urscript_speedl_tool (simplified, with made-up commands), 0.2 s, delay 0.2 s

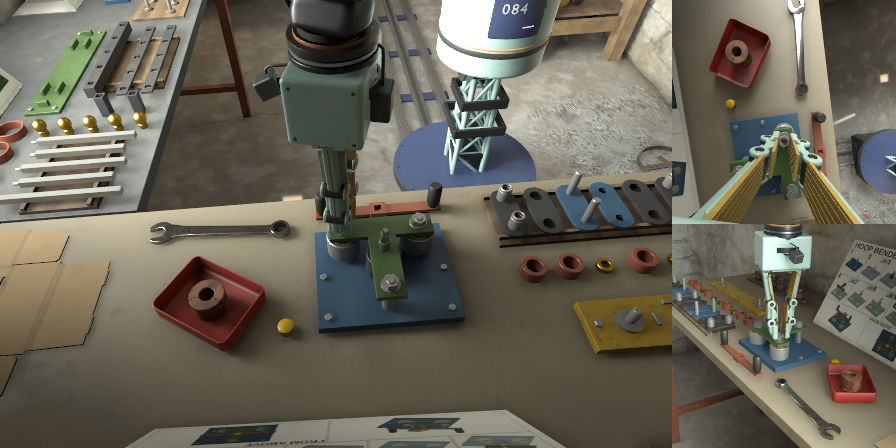R -14 462 419, 0 100 0, 21 0 98, 18. Camera 562, -4 76 65, 100 5 0

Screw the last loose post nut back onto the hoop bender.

speedl(in_tool([-0.001, 0.000, 0.000, 0.00, 0.00, 1.50]), a=5)
rq_move(255)
